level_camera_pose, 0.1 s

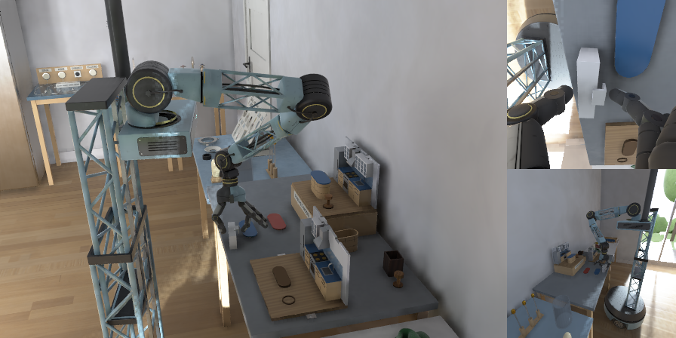R -113 984 1691, 2 98 -17, 100 -1 9, 55, tips 0 -41 175, 30 125 157, 0 38 178, -30 123 159. Base. Camera 1046, -1 40 92, 100 3 0
R472746673502598483600499509055t500500500i500500500m500500500r500500500 B500500500

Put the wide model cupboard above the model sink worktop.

R472746673502598483600499509047t500504500i500499501m500495500r500502498
